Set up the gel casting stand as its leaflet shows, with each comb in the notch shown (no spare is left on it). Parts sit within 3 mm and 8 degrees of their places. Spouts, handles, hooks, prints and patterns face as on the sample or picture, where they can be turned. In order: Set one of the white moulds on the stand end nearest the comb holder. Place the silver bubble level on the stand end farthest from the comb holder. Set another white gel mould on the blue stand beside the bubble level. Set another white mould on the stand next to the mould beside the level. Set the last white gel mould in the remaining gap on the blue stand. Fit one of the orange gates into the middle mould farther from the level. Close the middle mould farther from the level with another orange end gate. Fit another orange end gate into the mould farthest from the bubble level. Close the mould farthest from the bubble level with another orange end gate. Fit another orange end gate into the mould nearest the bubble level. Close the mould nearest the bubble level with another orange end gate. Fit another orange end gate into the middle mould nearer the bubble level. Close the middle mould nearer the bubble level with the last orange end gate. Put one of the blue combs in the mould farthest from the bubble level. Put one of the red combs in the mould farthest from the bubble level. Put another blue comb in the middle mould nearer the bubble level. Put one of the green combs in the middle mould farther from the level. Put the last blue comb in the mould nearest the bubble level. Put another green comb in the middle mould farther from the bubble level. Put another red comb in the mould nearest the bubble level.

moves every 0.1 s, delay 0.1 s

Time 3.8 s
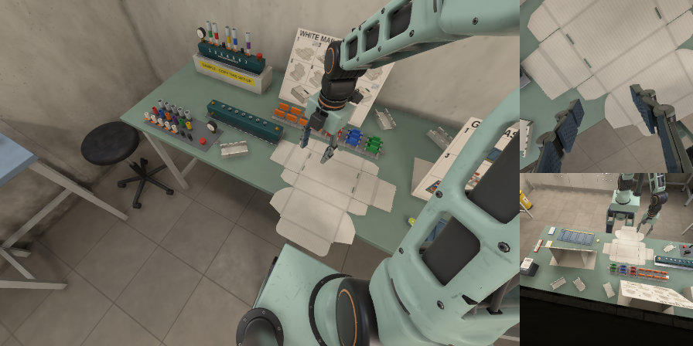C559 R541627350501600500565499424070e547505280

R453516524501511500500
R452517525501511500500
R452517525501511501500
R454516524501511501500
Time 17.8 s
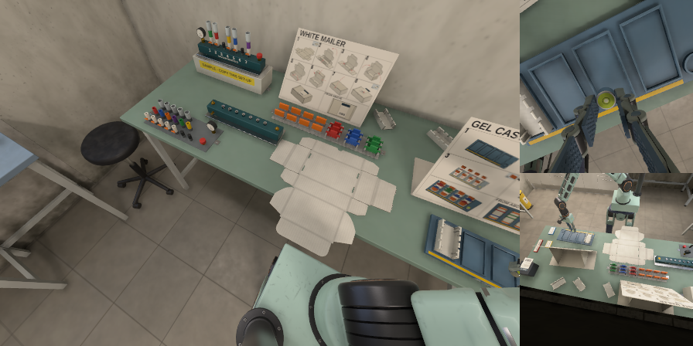C559 R686653263499600500575501434027e616533244

R542501468
R541502468499502499500
R540505470499502499500
R537510472500502499500
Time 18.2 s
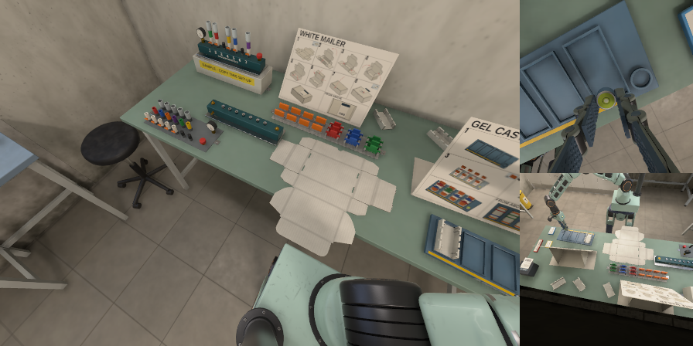C559 R704654248499600500573500432027e624546239

R525516481
R513519491
R505512498
hold
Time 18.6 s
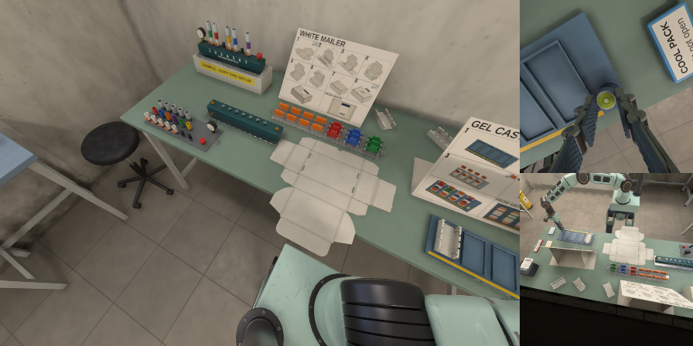C559 R713661241499600500572501431027e630562236

hold
hold
R500500498500501500500
R499500496
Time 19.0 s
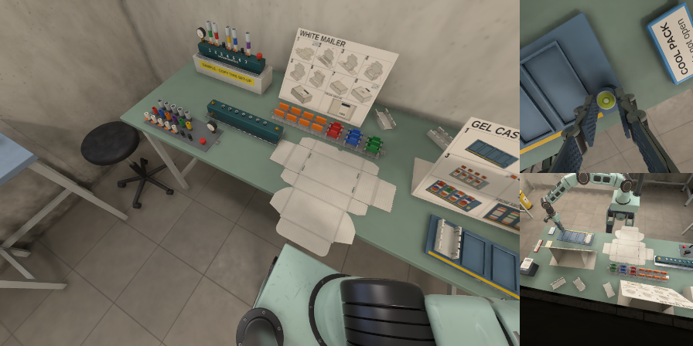C559 R713661241500600500572500431027e630562236

R499503496
R500505498
R500507500
R500506500
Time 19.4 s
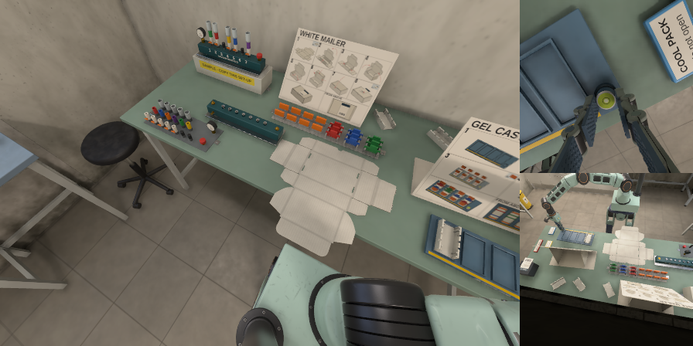C559 R713662240500600500571500430027e630563236

R500504500
hold
hold
R500502500500500500510
R500502500500500500509
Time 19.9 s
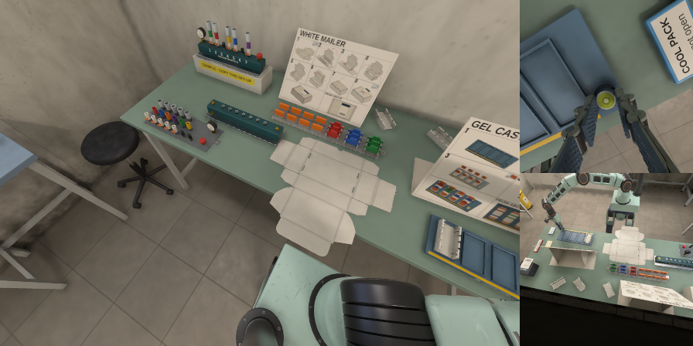C559 R713664240500600500571500430027e631564236

hold
R500500500
R500492500
R500479501
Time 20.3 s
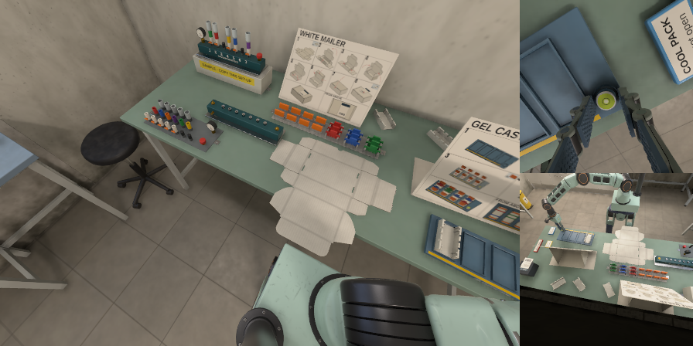C559 R713664240500600500571500430036e630563236

R497466506501502499500e493476497
R494457515501505498500
R490455523502507496534
R486459532503507496500
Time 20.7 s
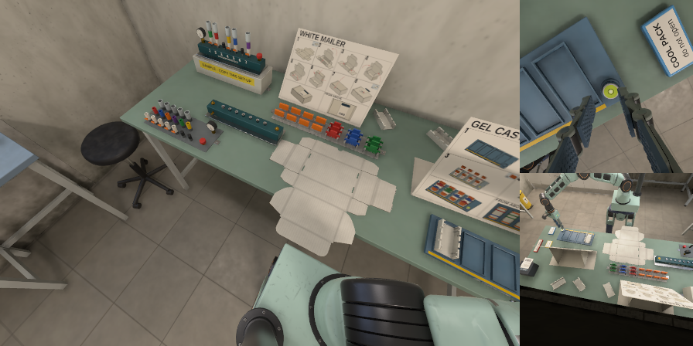C559 R712651243502600501569499428036e627553236

R483463536503507496500
R483468540502508497500
R482469543502508497500
R481471543503507496500
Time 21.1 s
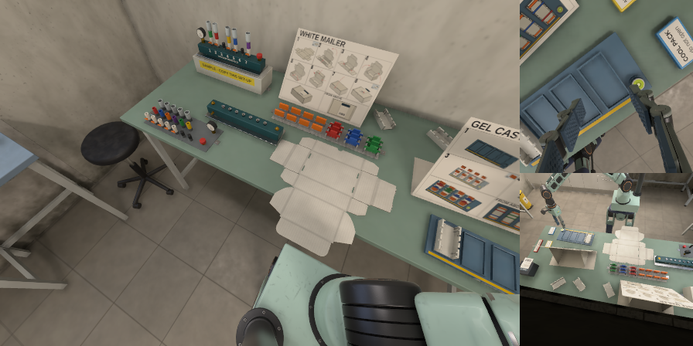C559 R704633261510599504559498419070e615532243

R481471542503507496500
R481471543503508496500
R482471543502507496500
R482471542502507497500
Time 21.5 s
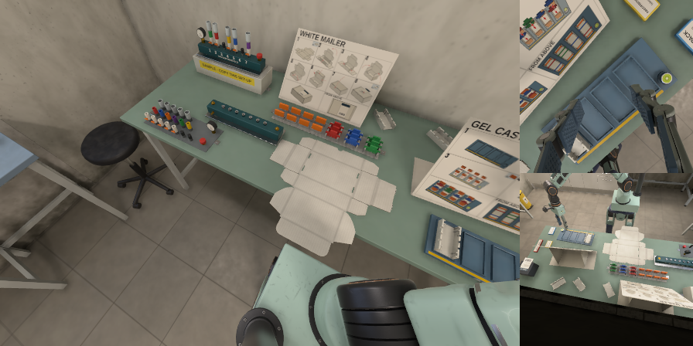C559 R696621277516598506550497414070e606523249

R482472542503507497500
R482472543503507496500
R481471543503508496500
R481470543502508496500
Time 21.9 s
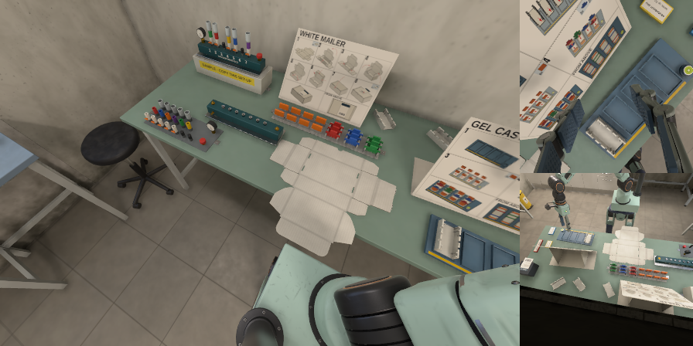C559 R688609296523597508541498409070e596515256

R482471543502507496500
R482472542502507496500e484493511
R485475537502506496500
R488481529502505497500
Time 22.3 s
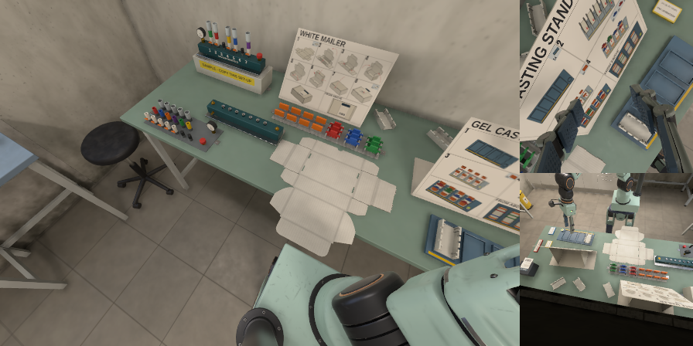C559 R680596315530595508530499404070e588511262

R492489518
R497495508501501500500
R500499501
hold
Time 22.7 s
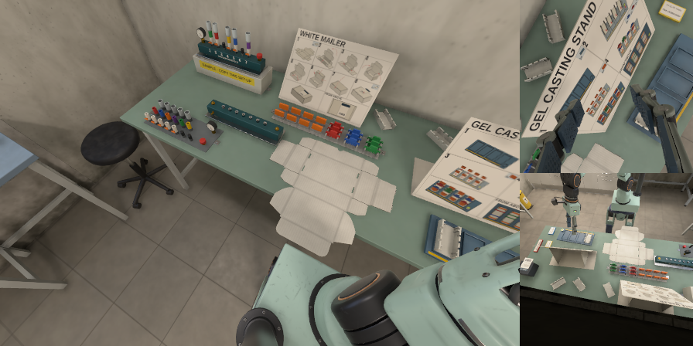C559 R677590324533594508525500403070e585511265

hold
B500499500
B501494500
B503487500
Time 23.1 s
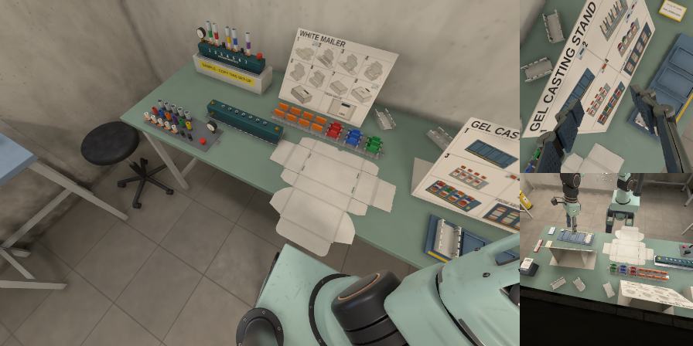C559 R677590323533594508525500403070e585511265

B505481500
B506476500
B507471500
B508468500
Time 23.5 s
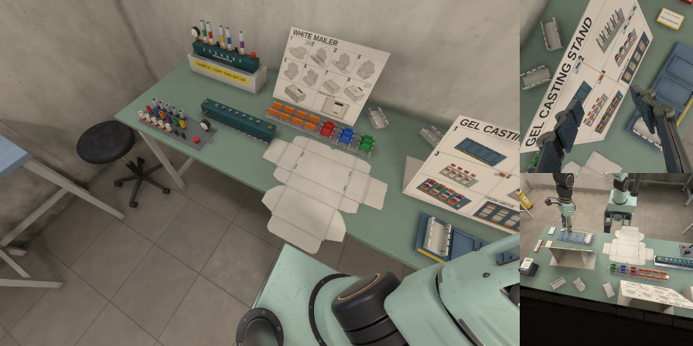C559 R677590323533594508525500403070e583511266

B509466500
B509465500
B508466500
B508468500
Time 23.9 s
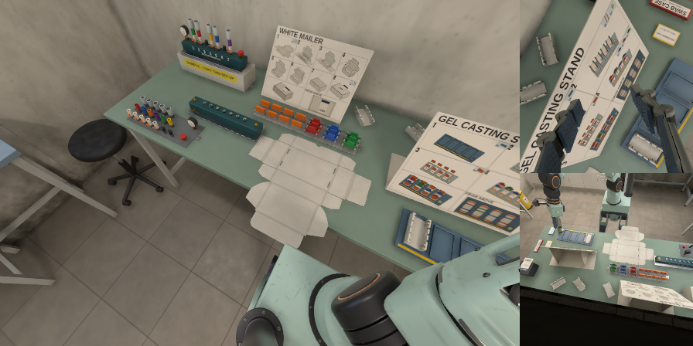C559 R676591323533594508525500403070e585511265

B507471500
B506476500
B505482501
B504487501
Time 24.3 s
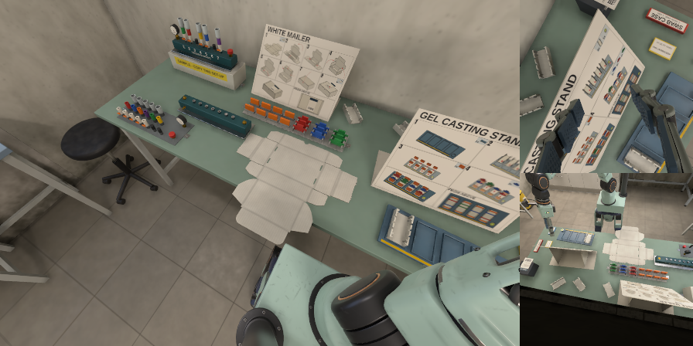C559 R677591323532594508525500403070e585511265

B502493500
B504496499
R499499500500500499500 B513491500
B525483500
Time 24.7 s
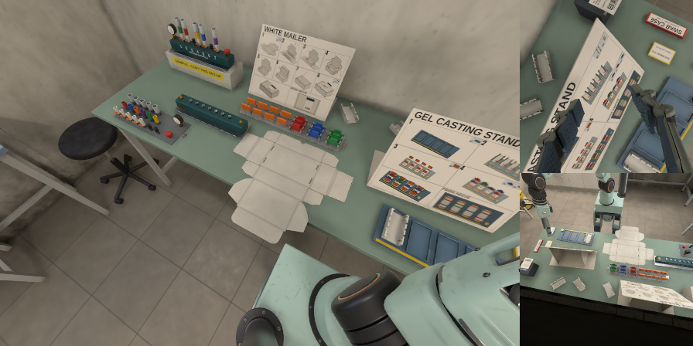C559 R677590323533594509525500403070e585511265

B535475500
B539472500
R500500500 B538473501
B531478501
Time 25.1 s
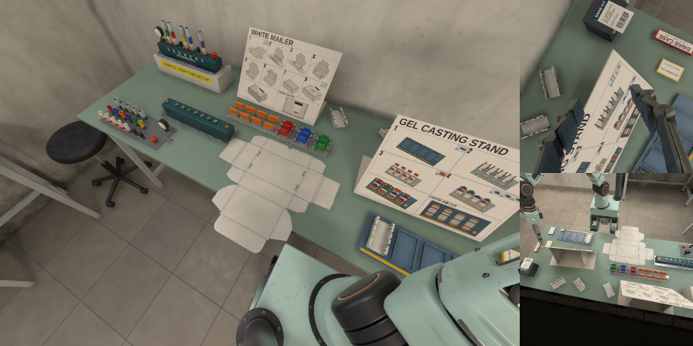C559 R677590323533594508525500403070e582510264

B520486500
B508494500
hold
hold
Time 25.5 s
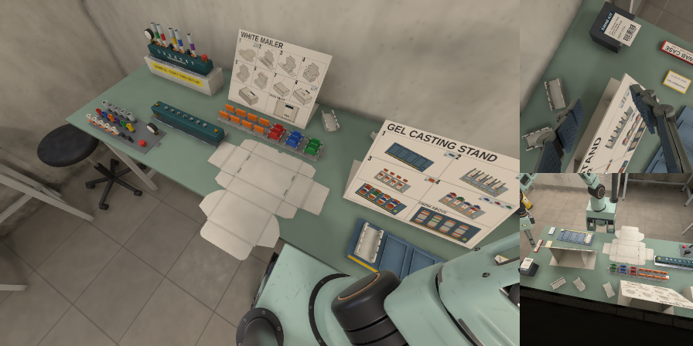C559 R677591323533594508525500403070e585510265

hold
hold
hold
R500501502
R501505515
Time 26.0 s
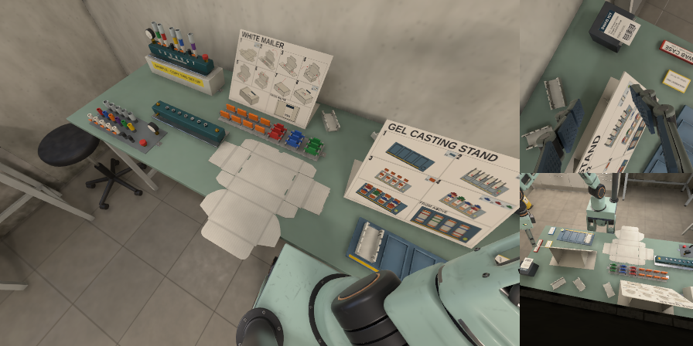C559 R677591323533594508525500403070e585510265

R501509530
R501514543
R501518548
R502521548
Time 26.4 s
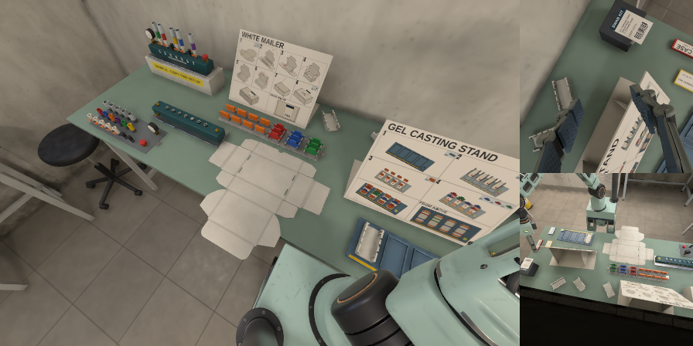C559 R677594335533594508525500403070e589515272

R501523548
R500526546
R499531544
R499537539
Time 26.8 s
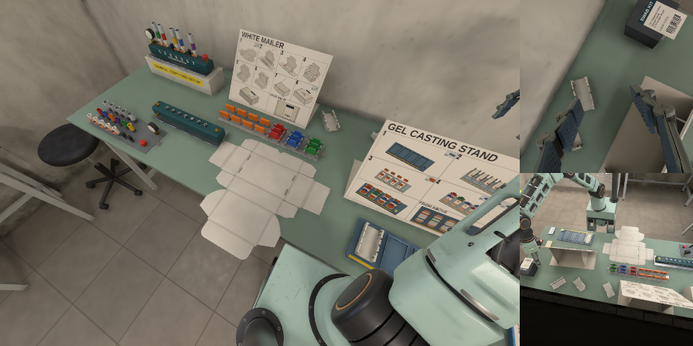C559 R677604355533594508524500403070e595528287

R499541533
R497545525
R496548518
R496550513500499499500
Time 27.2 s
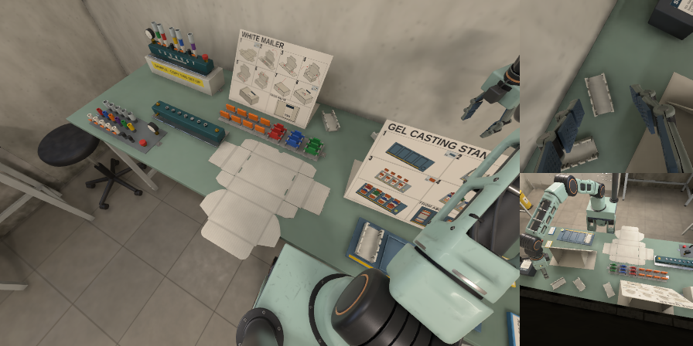C559 R677622370532594508524500403070e598543298

R496552511
R497551509
R498549506
R499540503501500500500
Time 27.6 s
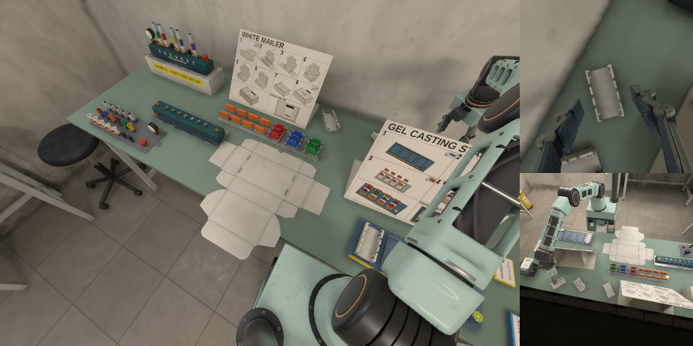C559 R675644375533594508525499403070e599554304

R500528501
R500514500
R500505500
hold
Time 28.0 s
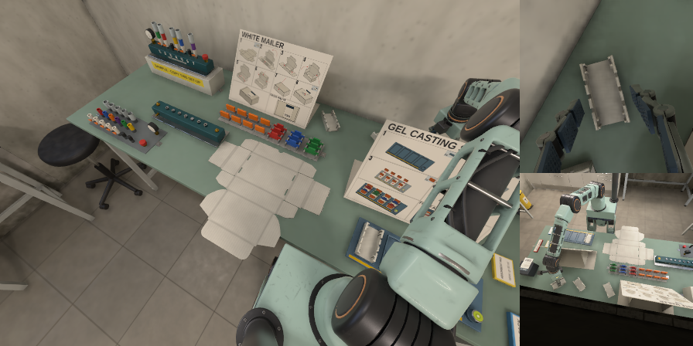C559 R675658376533594508525500403070e600561307

hold
hold
hold
R498506501
R497513502
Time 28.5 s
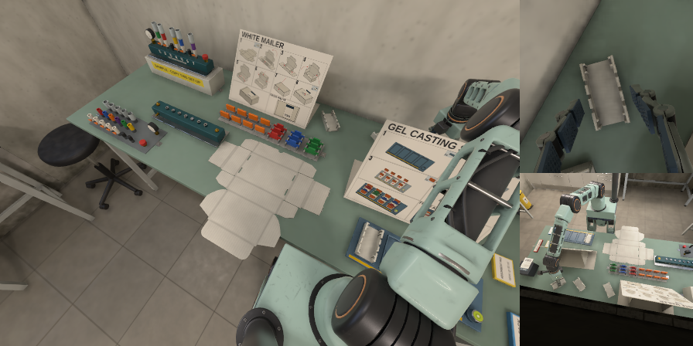C559 R675658376533594509525500403070e600561307

R498519501e503510501
R500518500
R500512500
R499506501
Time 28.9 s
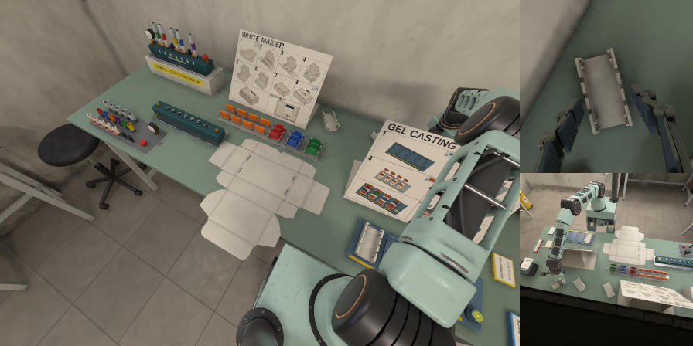C559 R674666377533594508525500403070e601565308

hold
hold
R500500500500500500478
hold
hold
